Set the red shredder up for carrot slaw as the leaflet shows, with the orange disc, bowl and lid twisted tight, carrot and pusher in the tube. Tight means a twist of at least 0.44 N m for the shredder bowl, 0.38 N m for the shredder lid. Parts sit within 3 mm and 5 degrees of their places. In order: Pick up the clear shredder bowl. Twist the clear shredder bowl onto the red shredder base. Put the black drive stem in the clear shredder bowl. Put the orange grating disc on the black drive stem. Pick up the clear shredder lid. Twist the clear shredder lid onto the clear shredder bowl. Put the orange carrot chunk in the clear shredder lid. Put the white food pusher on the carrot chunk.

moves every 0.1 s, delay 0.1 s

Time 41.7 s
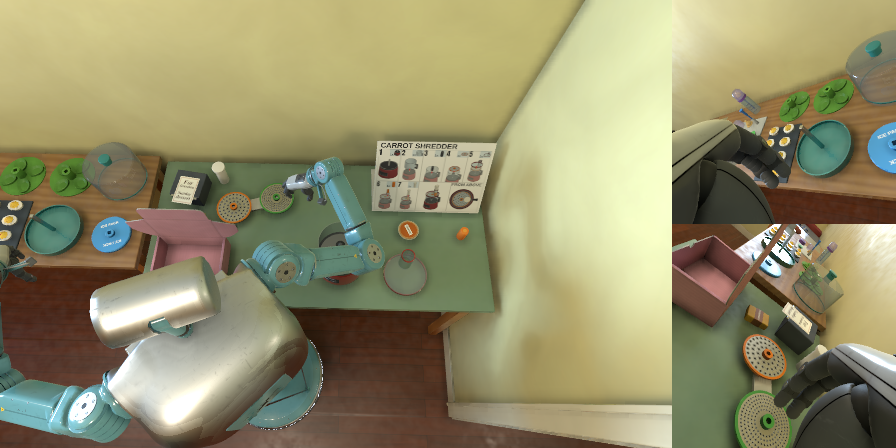C568 R468814410501600500403501525049t515515624i521579625m504579625e521784346 L290768330500600500569500427066t515494624i521413625m504413625e305757251

R448515520501494501500
R446515515501494501500e473504533
R445514510500494501500e469507529
R444514506500494501500e465510525
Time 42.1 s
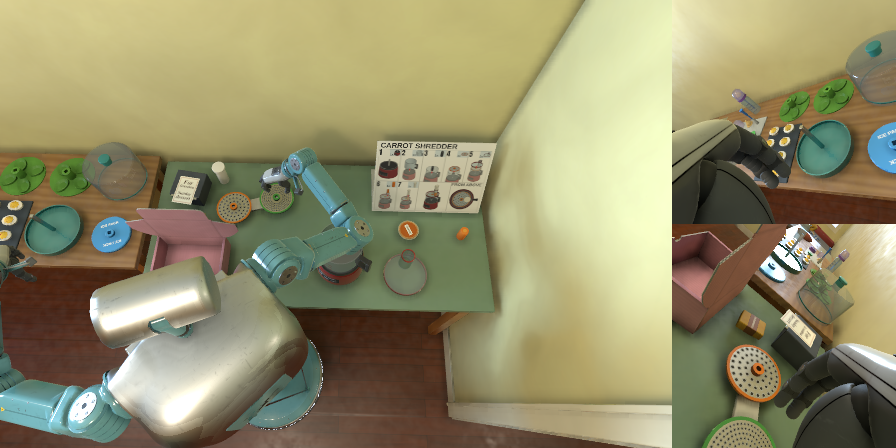C568 R447820419501600500401501516049t515515624i521579625m504579625e513783362 L290768330500600500569500427066t515494624i521413625m504413625e305757251

R443515503501494501500
R443517501501494501500
R444519501500494501500
R448522501500494501500
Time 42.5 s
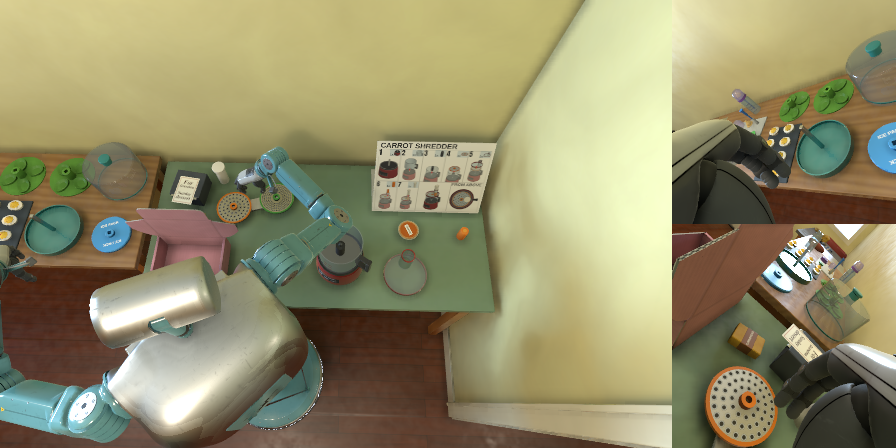C568 R424826421501600500400501508049t515515624i521579625m504579625e497787372 L290768330500600500569500427066t515494624i521413625m504413625e305757251

R454525500500494501500
R464527500501495501500
R474527500501496501500
R484525500501496500500
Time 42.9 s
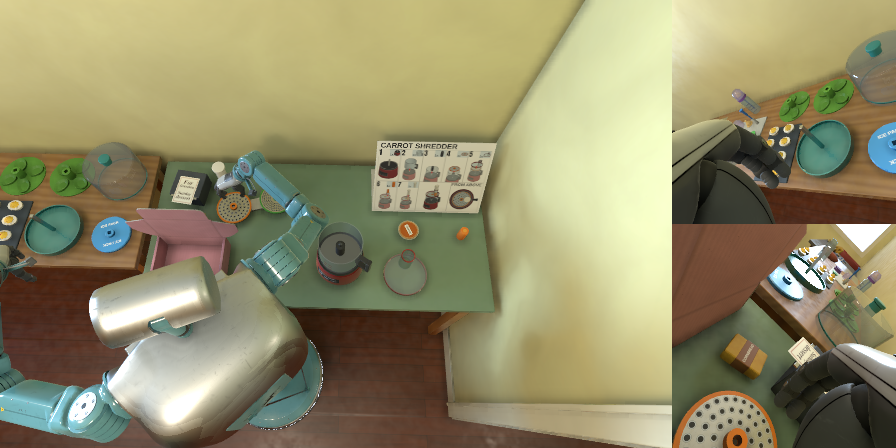C568 R405836422500600500400500500049t515515624i521579625m504579625e480792375 L290768330500600500569500427066t515494624i521413625m504413625e305757251

R490523500500497500500
R495517500
R498509500
R500502500
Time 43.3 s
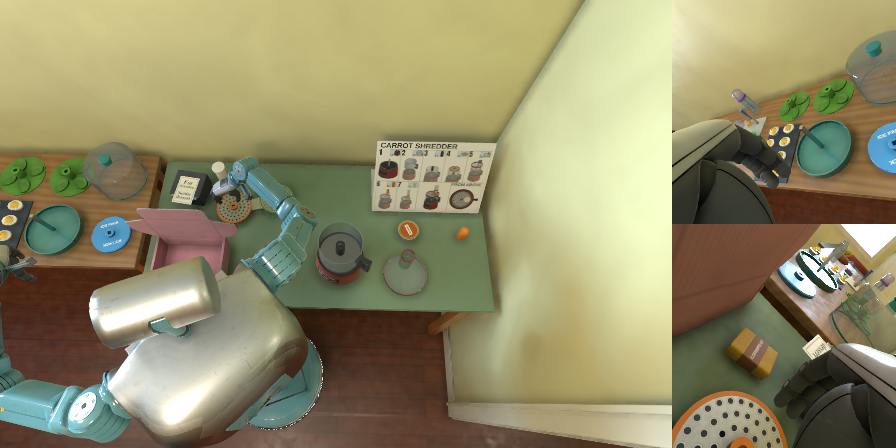C568 R400846422500600500400500496049t515515624i521579625m504579625e473794375 L290768330500600500569500427066t515494624i521413625m504413625e305757250

hold
hold
R501509501t500502500
R501519502i500498500m500498500
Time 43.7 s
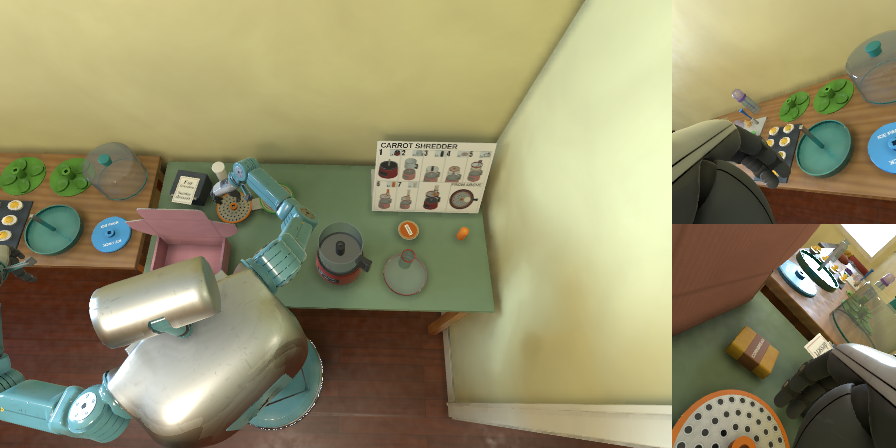C568 R400846422500600500400500496049t515515624i521579625m504579625e473794375 L290768330500600500569500427066t515494624i521413625m504413625e305757250

R501524502
R500522501m500499500
R500519500
R500515500
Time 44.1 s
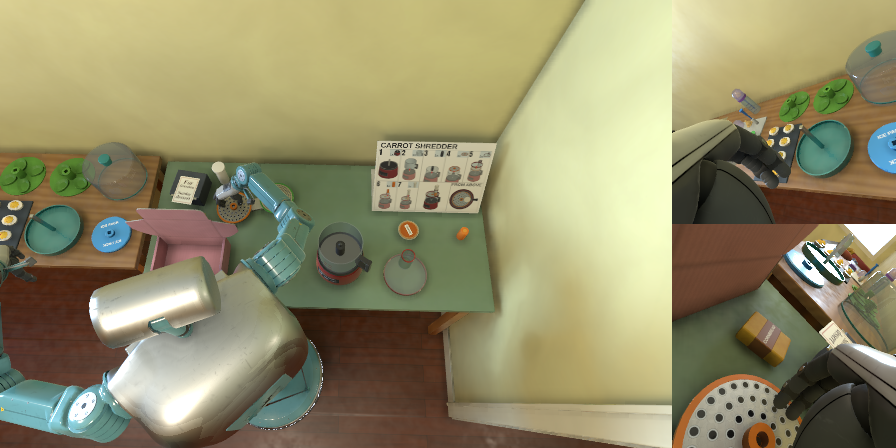C568 R401856422500600500400500496046t515517624i521577625m504577625e470795374 L290768330500600500569500427066t515494624i521413625m504413625e305757250

R500508500
hold
R500501500
R500501500500499500500
hold
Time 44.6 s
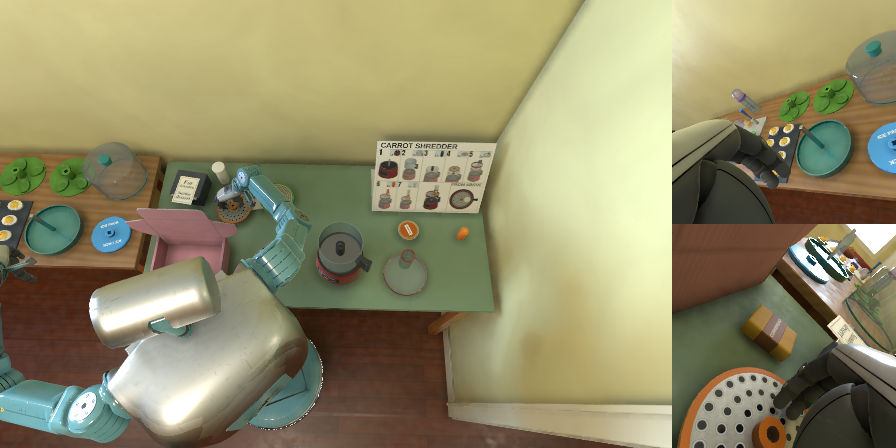C568 R401859422500600500400500496046t515517624i521577625m504577625e469796373 L290768330500600500569500427066t515494624i521413625m504413625e305757250

hold
Rt501499500
Rt500505500i500495500m500495500
hold
Ri500495500m500495500
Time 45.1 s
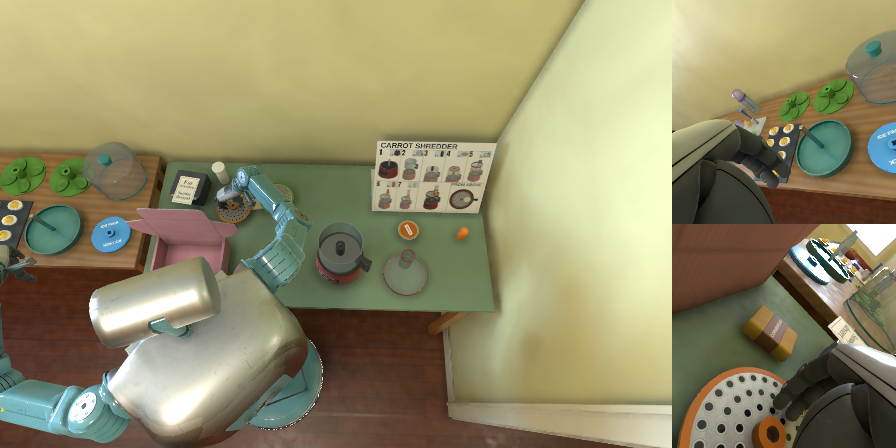C568 R401859422500600500400500495042t515518625i521575625m504575625e469796373 L290768330500600500569500427066t515494624i521413625m504413625e305757250

Rt500505500i500495500m500495500
Rt500505500i500495500m500495500
Rt500505500i500495500m500495500
Rt500505500i500495500m500495500
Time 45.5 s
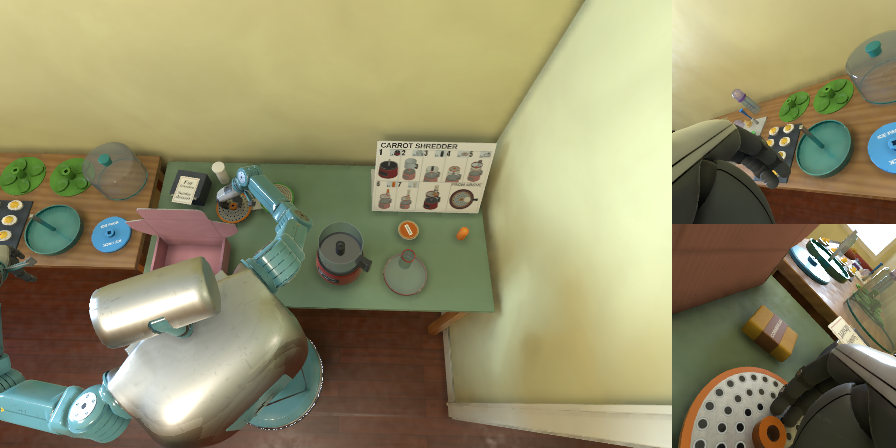C568 R401859422500600500400500495031t515522625i521569625m504568625e469795373 L290768330500600500569500427066t515494624i521413625m504413625e305757250

Rt500506500i500495500m500495500
Rt500506500i500494500m500495500
Rt500501500i500494500m500495500
Rt500501499i500499499m500495500
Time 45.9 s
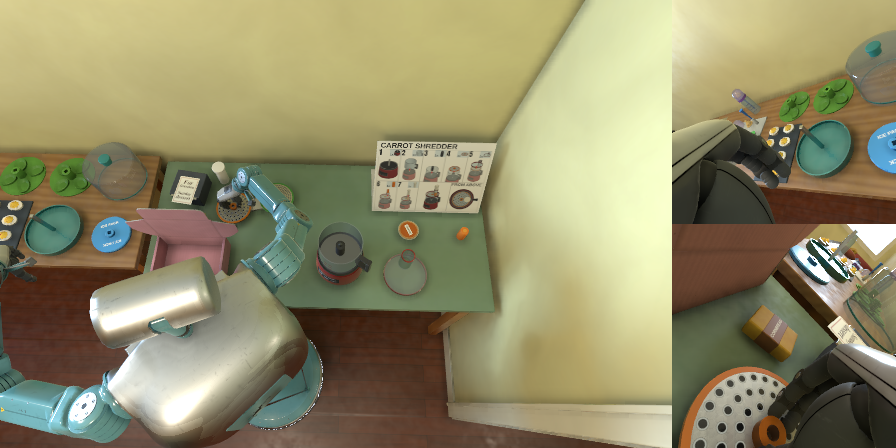C568 R401858422500600500400500495023t515525625i522564626m504562625e469795373 L290768330500600500569500427066t515494624i521413625m504413625e305757250

Rm500495500
Rt501506499i499496499m500500499
Rt501513498i499491499m500499499
Rt501519496i499488497m500497498
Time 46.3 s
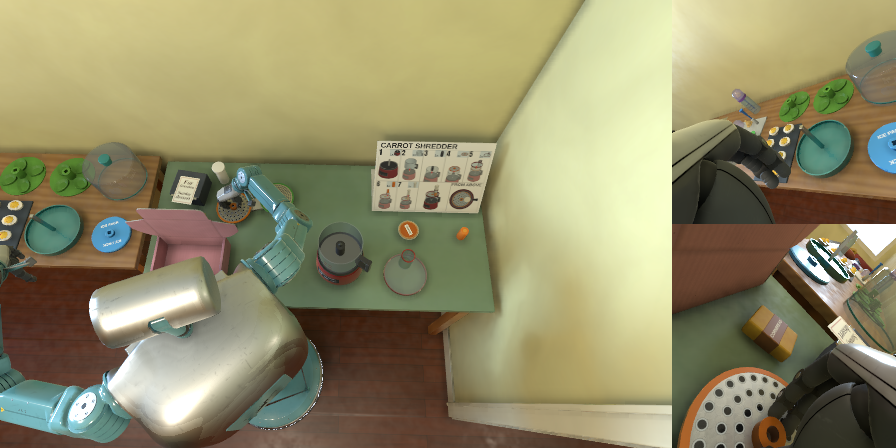C568 R401859422500600500400500495022t515525625i521563626m504560625e469796373 L290768330500600500569500427066t515494624i521413625m504413625e305757250

Rt501519495i499487496m500495498
R500495500
R500483500m500495498
R500468501t502518495
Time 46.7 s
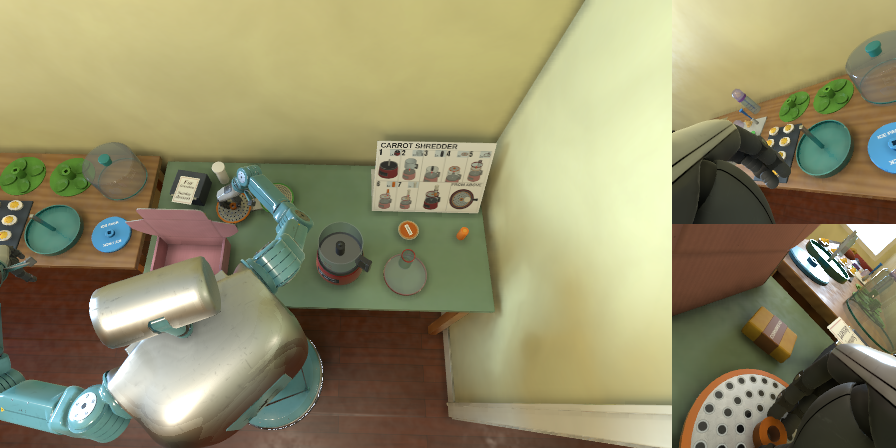C568 R401857422500600500400500495020t514526625i521562626m504560625e469796373 L290768330500600500569500427066t515494624i521413625m504413625e305757250

R500458500
R500451499
R499447499
R498445498
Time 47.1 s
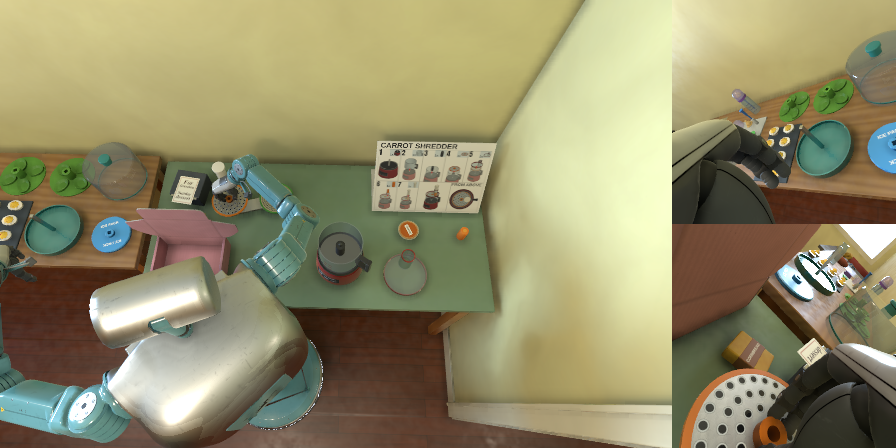C568 R401839422500600500400500495020t514526625i521562626m504560625e474793376 L290768330500600500569500427066t515494624i521413625m504413625e305757250

R498444497
R498444495
R497444494
R496445492
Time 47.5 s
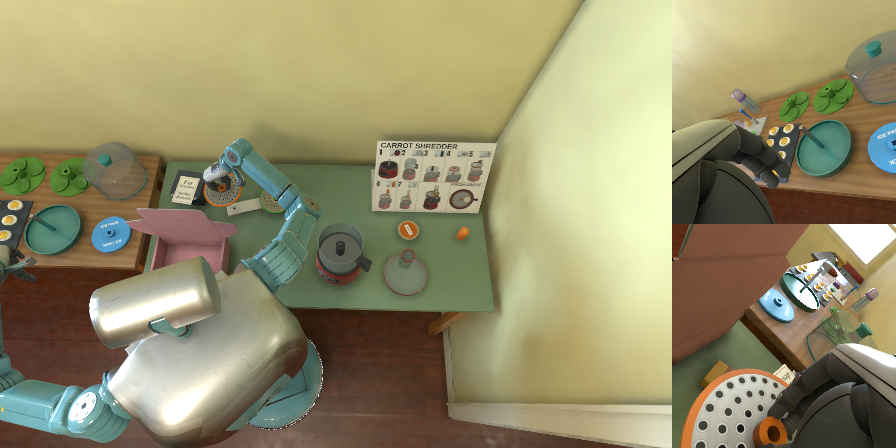C568 R400816420500600500400500495020t514526625i521562626m504560625e477787381 L290768330500600500569500427066t515494624i521413625m504413625e305757250

R495445490
R492446486e488487512
R490448482e484487511
R487453476
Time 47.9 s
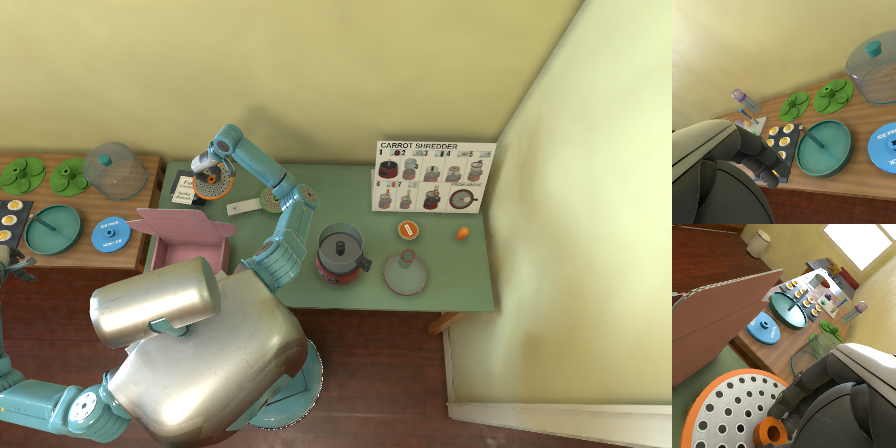C568 R397793415500600500400500495020t514526625i521562626m504560625e474781386 L290768330500600500569500427066t515494624i521413625m504413625e305757251

R483459469
R479468462
R476475458e479492505
R475479455e480490505
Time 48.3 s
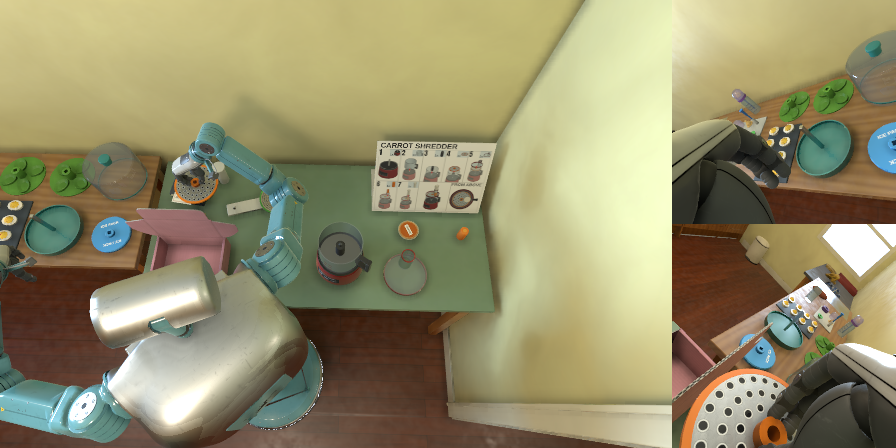C568 R390778402500600500400500495019t514527625i521562626m504560625e466776389 L290768330500600500569500427066t515494624i521413625m504413625e305757250

R475480454e480486506
R475481453e476484506
R475481453e473482505
R475482454e470481503
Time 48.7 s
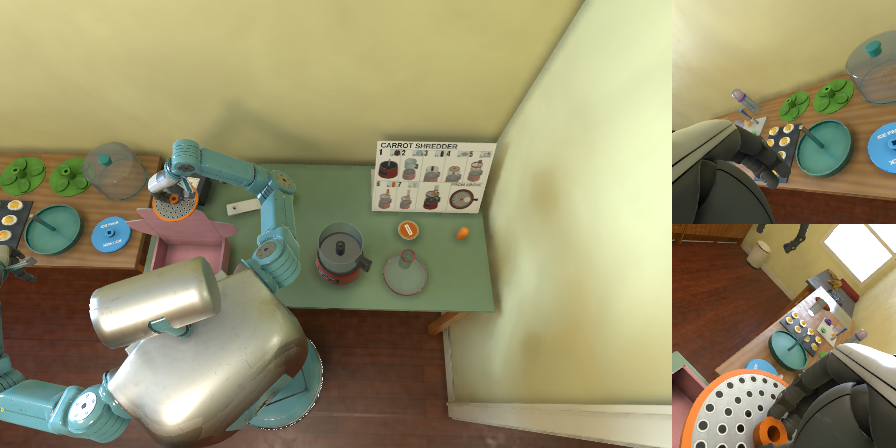C568 R379770383500600501400500495019t514527625i521562626m504560625e456771392 L290768330500600500569500427066t515494624i521413625m504413625e305757250

R475482454e468478502
R476487454e469478500
R477494457
R481504465
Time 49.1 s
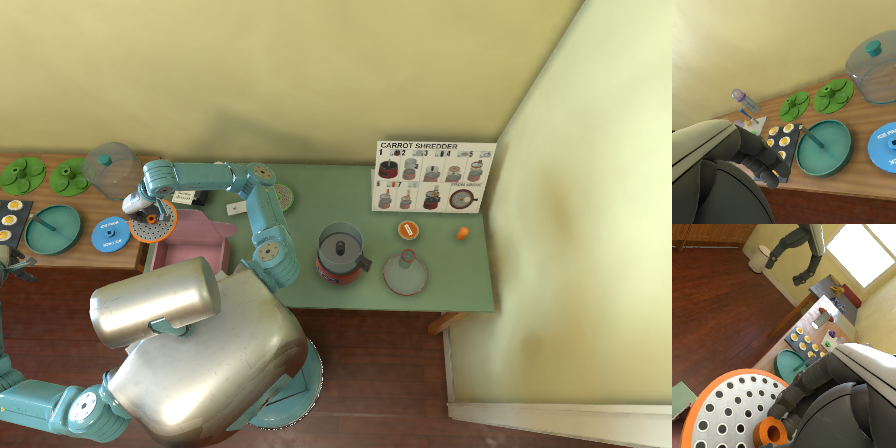C568 R369763364500600501400501495019t514527625i521562626m504560625e443762393 L290768330500600500569500427066t515494624i521413625m504413625e305757251

R486513474
R491519484
R495522491
R498518496
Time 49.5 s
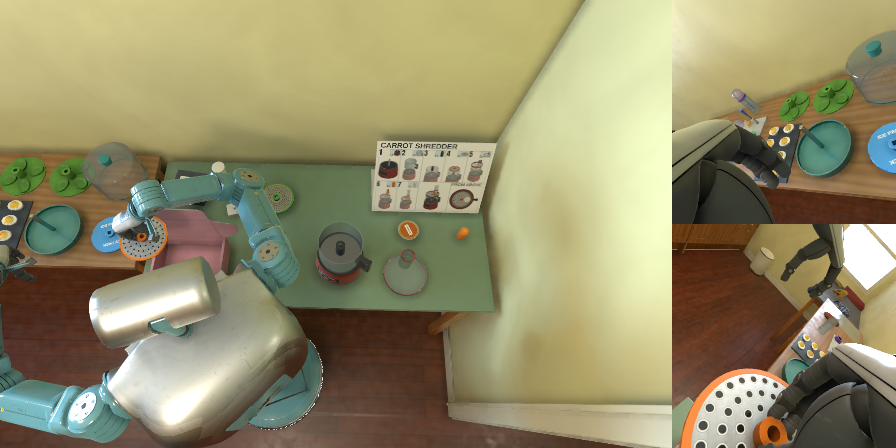C568 R364769354500600500400500495019t514527625i521562626m504560625e435763389 L290768330500600500569500427066t515494624i521413625m504413625e305757251

hold
hold
hold
hold
B499498495
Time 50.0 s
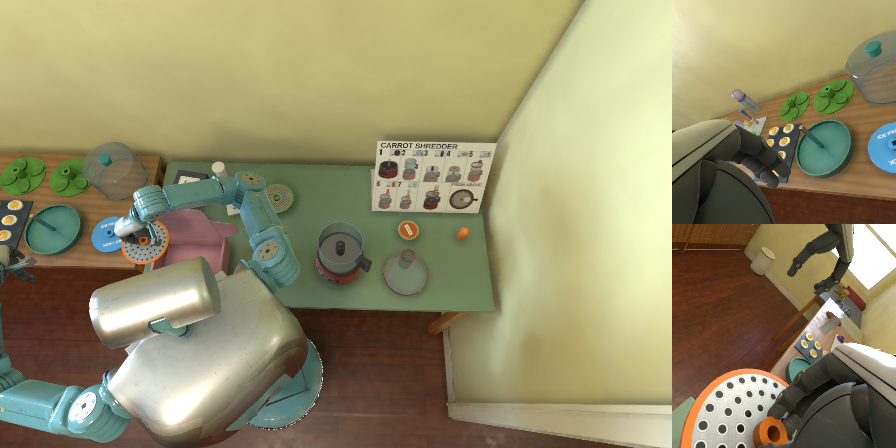C568 R363773353500600500400500495019t514527625i521562626m504560625e436766388 L290768330500600500569500427066t515494624i521413625m504413625e305757250

R500500500 B498494487
B497489478
B495484469
B494480460
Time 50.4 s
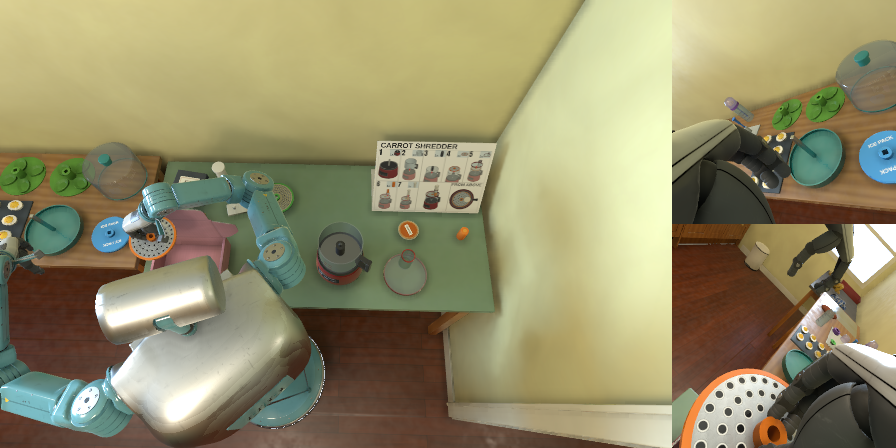C568 R370773357500600500400500500019t514527625i521562626m504560625e442766389 L296768338500600500565500424066t515494624i521413625m504413625e306757256

B493477451
B491473444
B490470438
B489468433
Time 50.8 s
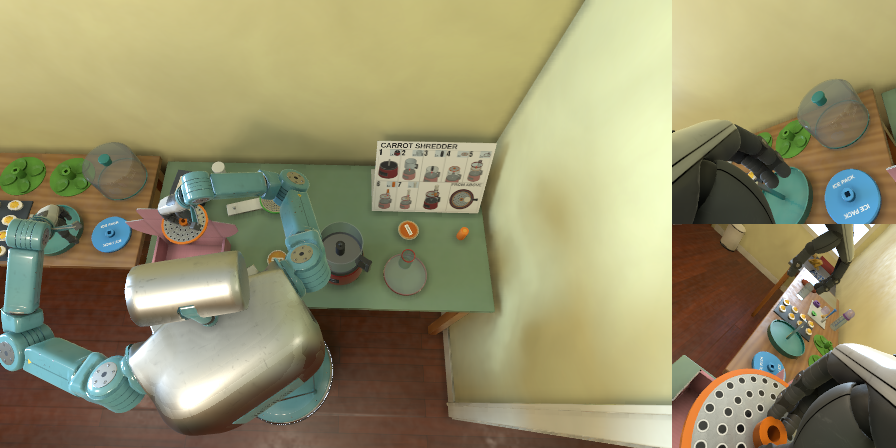C568 R393773370500600500401500515019t514527625i521562626m504560625e468766390 L317768362500600500553500415066t515494624i521413625m504413625e314757278

B488466428
Rt501517496 B487463424
B487462421
B487462419
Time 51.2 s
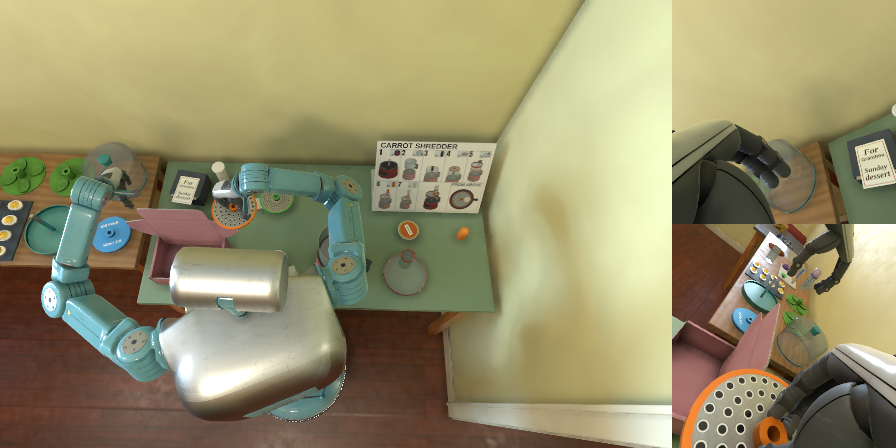C568 R430773381500600500407500537020t514526625i521562626m504560625e506766385 L354768391500600500532500405066t515494624i521413625m504413625e332757308

B486462418
B486461419
B487462421
B488463423
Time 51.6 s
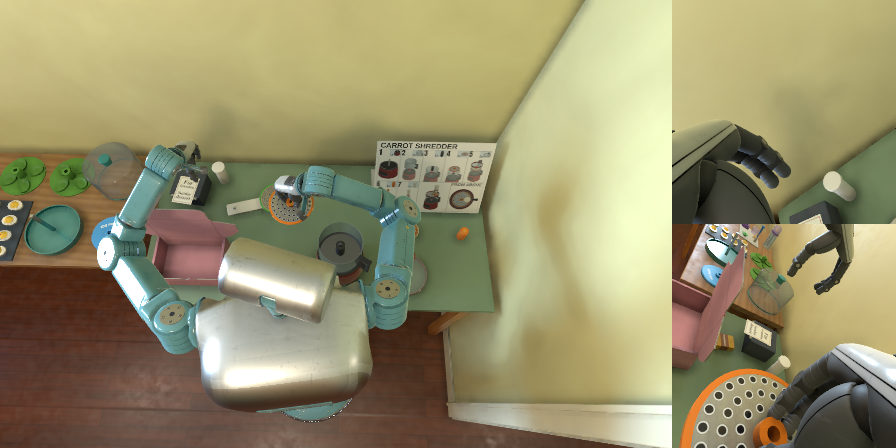C568 R473773384500600500419500558020t514526625i521562626m504560625e547766369 L401768412500600500508500400066t515494624i521413625m504413625e359757337

B488465426
B489467431
B490470437
B491473444
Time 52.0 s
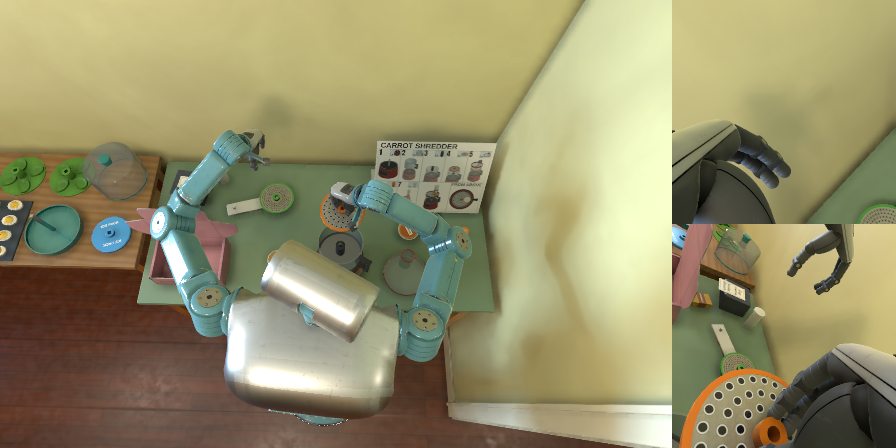C568 R510773378500600500433500575020t514526625i521562626m504560625e580766346 L446768420499600500486500401066t515494624i521413625m504413625e390757357

B492477451
B494480459
B495484467
B497488476
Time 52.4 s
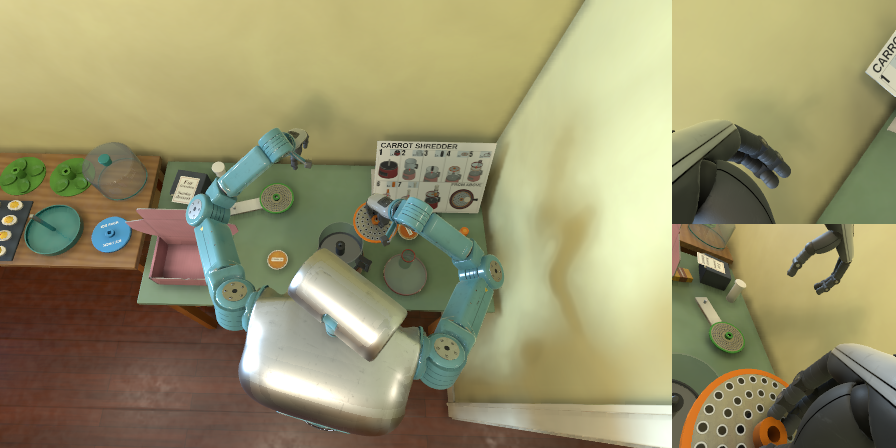C568 R533773369500600500445500583020t514526625i521562626m504560625e599766326 L476768420499600500472500404066t515494624i521413625m504413625e413757366

B498493485
hold
hold
hold
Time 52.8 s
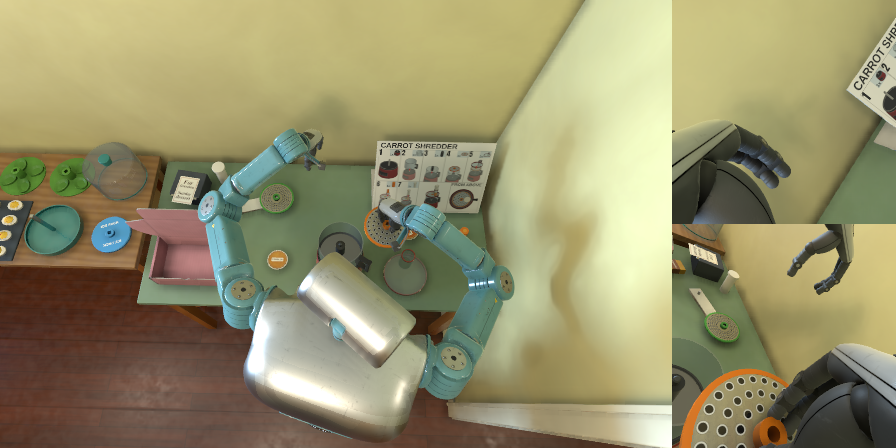C568 R539773366500600500448500585020t514526625i521562626m504560625e604766319 L484768420499600500469500405066t515494624i521413625m504413625e421757368

hold
hold
hold
hold
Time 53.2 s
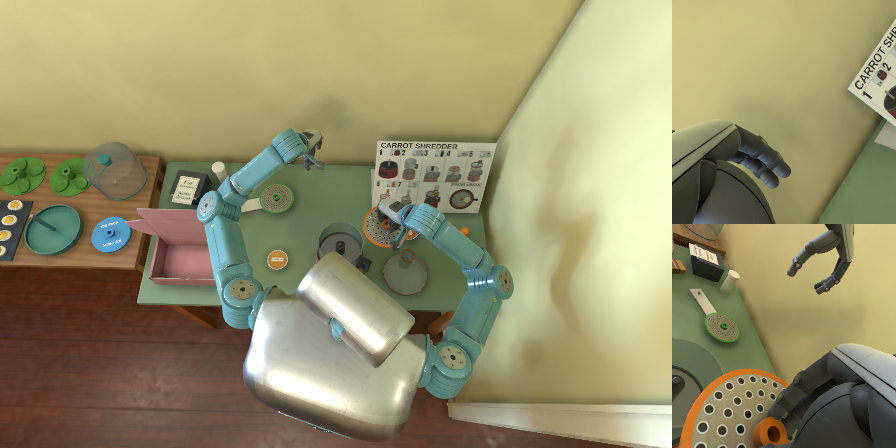C568 R538773367500600500448500585020t514526625i521562626m504560625e604766319 L483768420500600500469500405066t515494624i521413625m504413625e420757368

R490506500
R480513500
R470520500500499500500
R464523501
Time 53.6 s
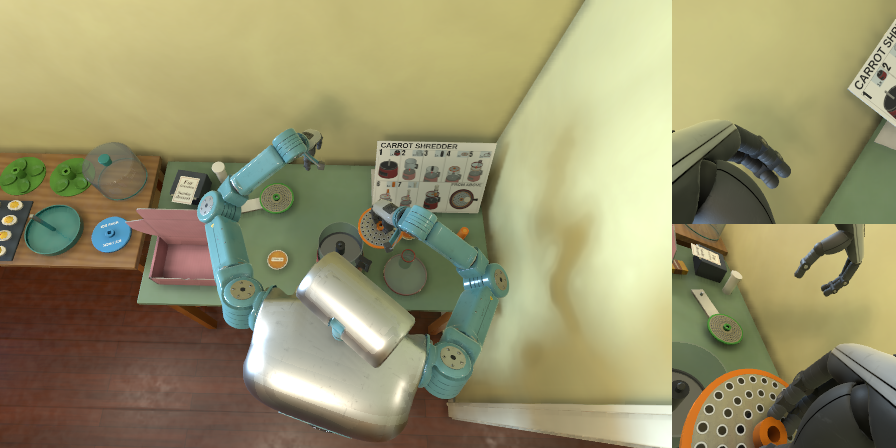C568 R533776367500600500448500585020t514526625i521562626m504560625e602767321 L483768420500600500469500405066t515494624i521413625m504413625e420757368

R459527500500499500500
R457529500500499500500
R459529500
R463527500
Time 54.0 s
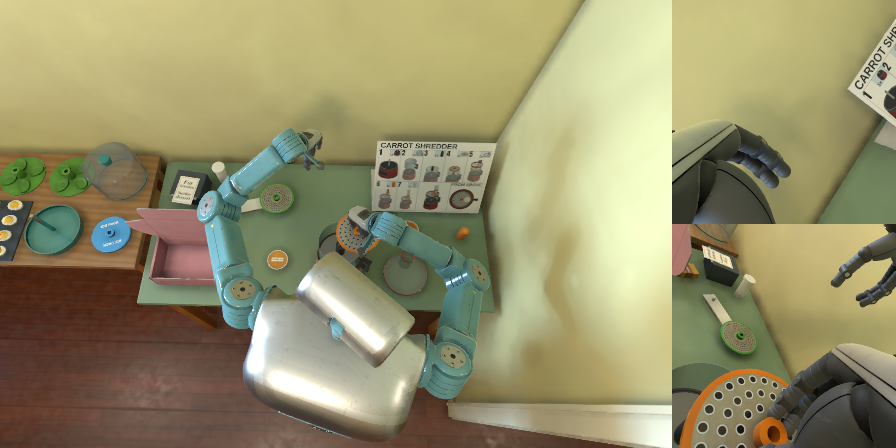C568 R516788367501600500446501584020t514526625i521562626m504560625e591773324 L483768420500600500469500405066t515494624i521413625m504413625e420757368

R472526500500499501500
R480524499
R488522500
R494518500
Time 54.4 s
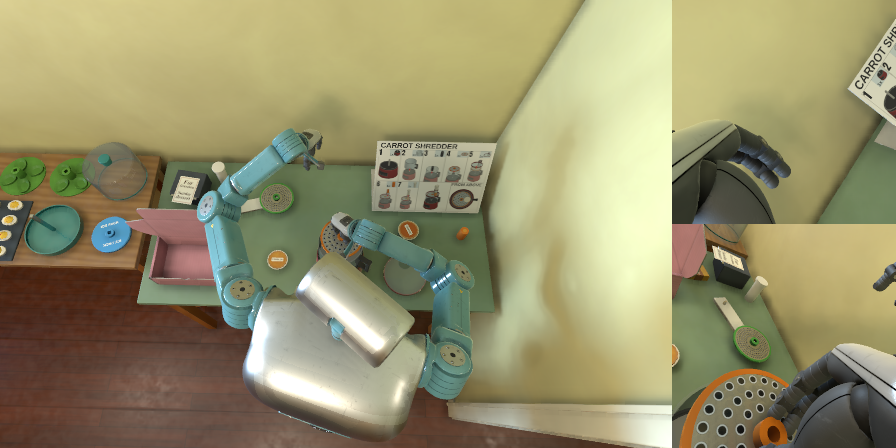C568 R505798367500600499446501584020t514526625i521562626m504560625e582778324 L483768420500600500469500405066t515494624i521413625m504413625e420757368

R498511500
hold
hold
hold
hold
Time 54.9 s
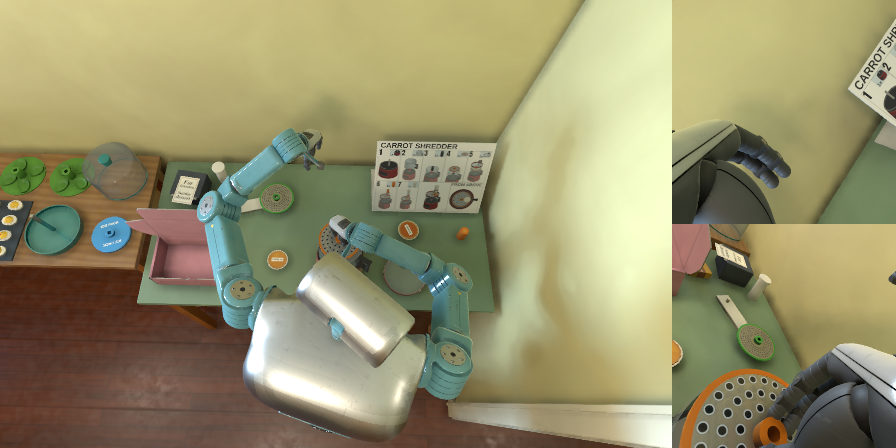C568 R504802367500600500446500584020t514526625i521562626m504560625e582780323 L483768420500600500469500405066t515494624i521413625m504413625e420757368

hold
R500500501
Rt503518495
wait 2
R502504500500500501500
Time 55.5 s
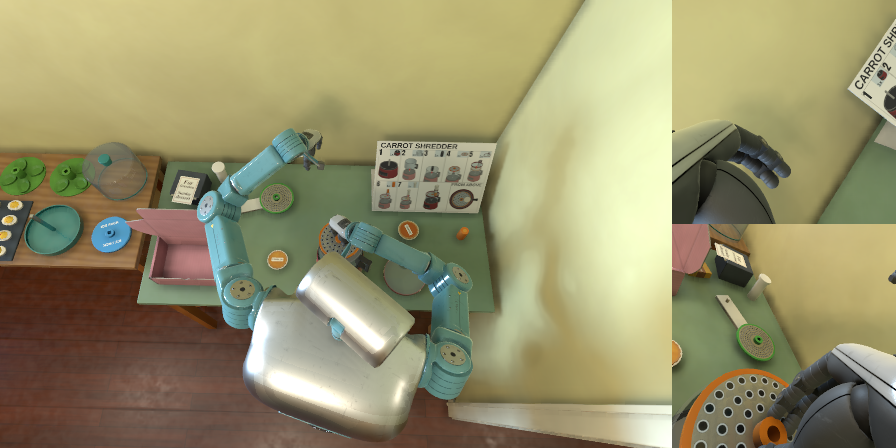C568 R504802367500600500446500584020t514526625i521562626m504560625e582780323 L483768420500600500469500405066t515494624i521413625m504413625e420757368

R503509499500499503500
R503513499
R502514499500500501500
R500515500
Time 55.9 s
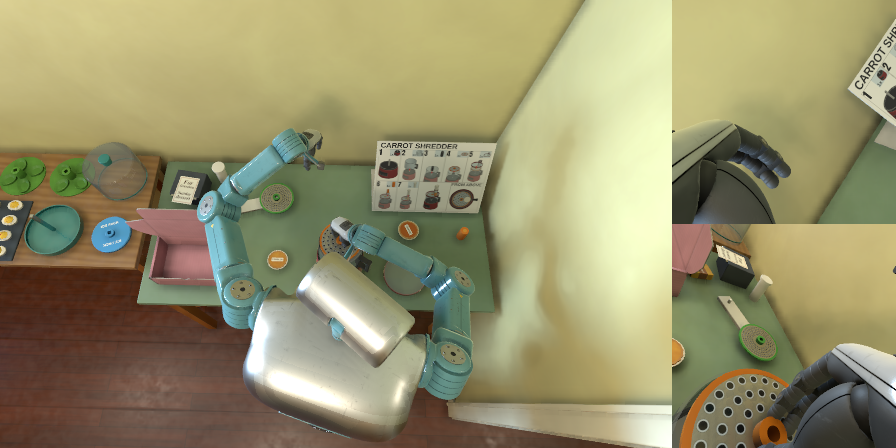C568 R505806367497600500445499584020t514526625i521562626m504560625e584782321 L483768420500600500469500405066t515494624i521413625m504413625e420757368

R500515500
R500513501
R500510500
R500506500
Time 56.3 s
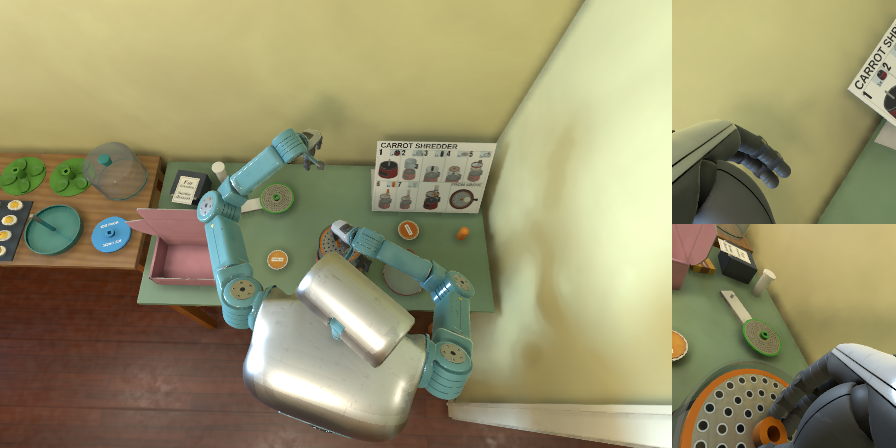C568 R505812367497600500445499584020t514526625i521562626m504560625e584785318 L483768420500600500469500405066t515494624i521413625m504413625e420757368

hold
hold
Rt501513497i500490497m500496499
Rt500504499i500497499m500499499
Rt500499500i500501500m500501500
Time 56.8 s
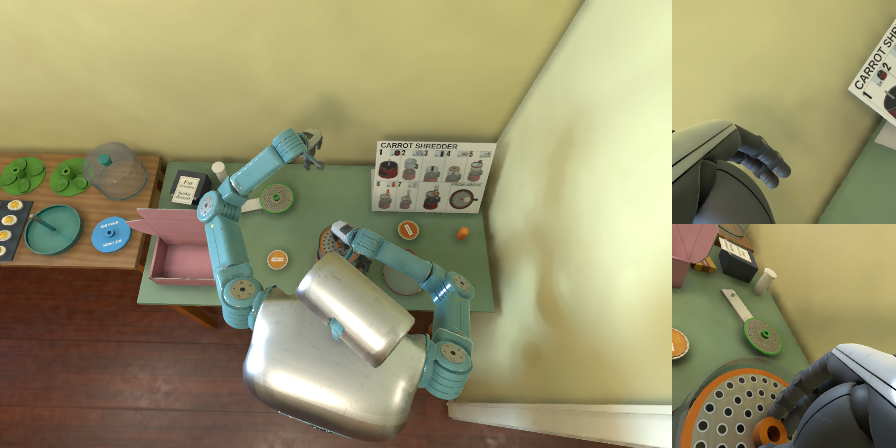C568 R505813367497600500445499584020t514526625i521562626m504560625e584786318 L483768420500600500469500405066t515494624i521413625m504413625e420757368

Rt500499500i499501500
Rt500499500i500502500m500502500
Rt500498500i500502500m500503500
Rt501495500i500507500m500507500
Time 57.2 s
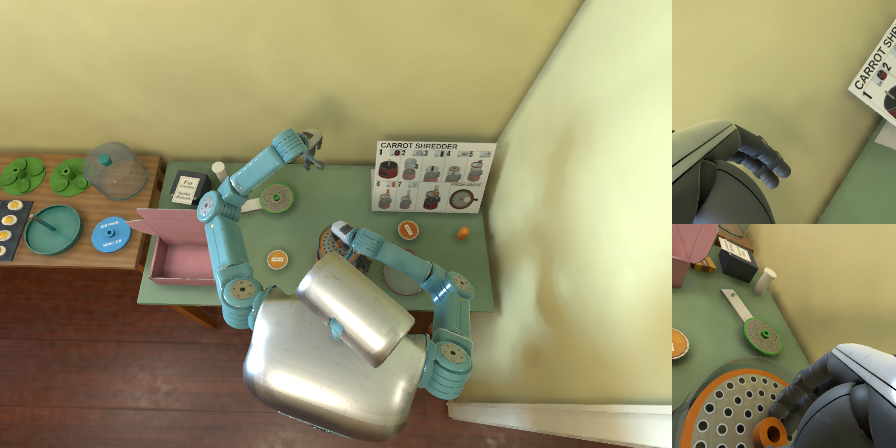C568 R505813367497600500445499584024t514524625i521565626m504562625e584786318 L483768420500600500469500405066t515494624i521413625m504413625e420757368

Rt501490499i500511499m500512500
Rt501489499i500513499m500515500
Rt500493500
Rt500499500i500504500
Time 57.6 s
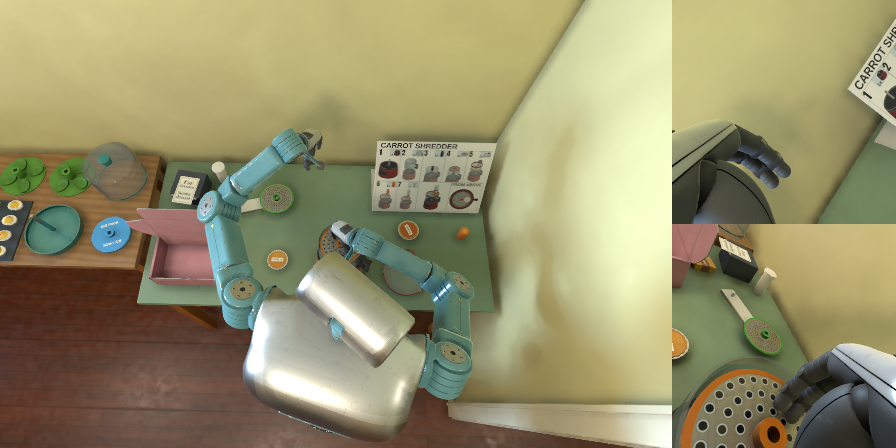C568 R505813367497600500445499584048t515514624i521577625m504576625e584786318 L483768420500600500469500405066t515494624i521413625m504413625e420757368

Rt500501500
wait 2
R500498500
R500488500
R501477500
R509469503500501500500
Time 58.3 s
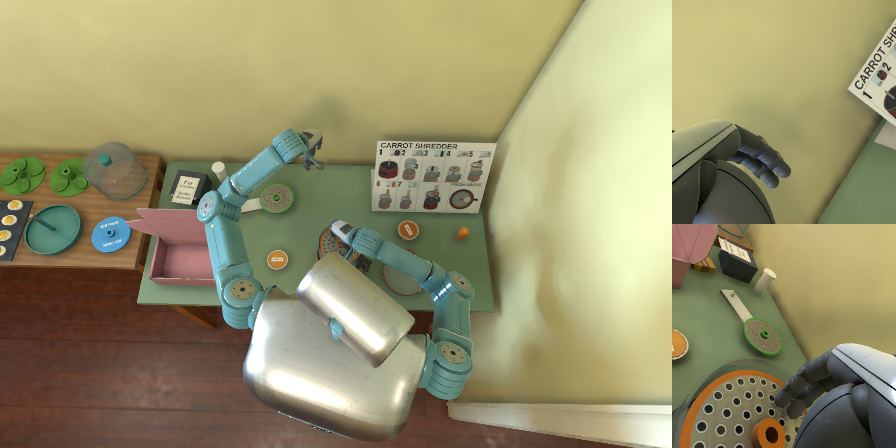C568 R505811367497600500445499584050t515514624i521579625m504580625e584785319 L483768420500600500469500405066t515494624i521413625m504413625e420757368

R519468507500502500500
R533475513500503499500
R544484517500504499500
R551490519500505499500
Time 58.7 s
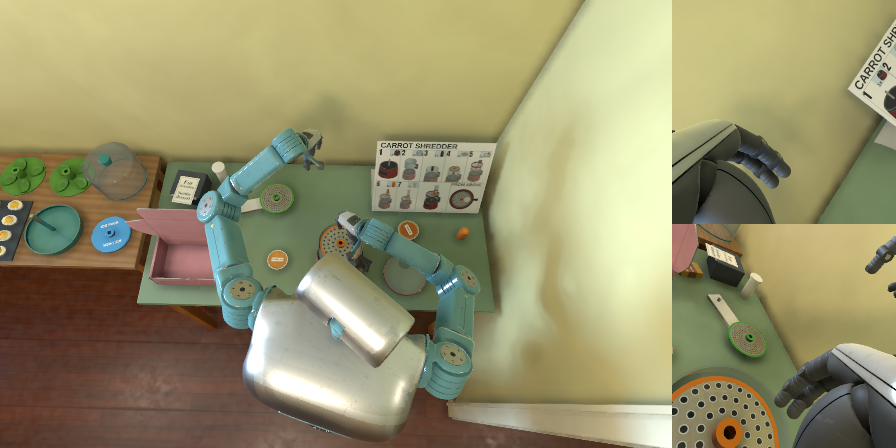C568 R513799370498600500447499585050t515514624i521579625m504580625e588779321 L483768420500600500469500405066t515494624i521413625m504413625e420757368

R552493519500504499500e532489489
R551495519500504499500e530488488
R551495520500504499500
R551495520500504499500
